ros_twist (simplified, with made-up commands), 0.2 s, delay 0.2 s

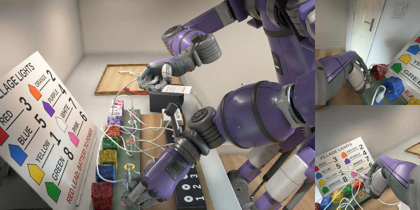R 458 107 163, 48 66 -58, 80 -59 0, 0, tips 18 37 106, 19 55 108, 7 44 63, -10 43 56. L 510 415 58, 74 -15 -66, -25 -97 -5, 1, tips 19 -34 107, 19 -55 108, 7 -45 63, -10 -43 56. Base. Camera 464 893 465, -4 -92 -40, -100 5 -1

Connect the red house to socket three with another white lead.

right_twist: {linear: {x: 0.000, y: 0.000, z: 0.000}, angular: {x: 0.00, y: 0.00, z: 0.00}}
right_gripper: {position: 0.001}
right_thumb: {thumb_x: 0.000, thumb_y: 0.000, thumb_z: 0.000}
right_index: {index_x: 0.000, index_y: 0.000, index_z: 0.000}
right_middle: {middle_x: 0.000, middle_y: 0.000, middle_z: 0.000}
right_ring: {ring_x: 0.000, ring_y: 0.000, ring_z: 0.000}
left_twist: {linear: {x: 0.001, y: 0.000, z: -0.002}, angular: {x: 0.00, y: 0.00, z: 0.00}}
left_gripper: {position: 0.000}
left_thumb: {thumb_x: 0.000, thumb_y: 0.000, thumb_z: 0.000}
left_index: {index_x: 0.000, index_y: 0.000, index_z: 0.000}
left_middle: {middle_x: 0.000, middle_y: 0.000, middle_z: 0.000}
left_ring: {ring_x: 0.000, ring_y: 0.000, ring_z: 0.000}
cmd_vel: {linear: {x: 0.000, y: 0.000}, angular: {z: 0.00}}
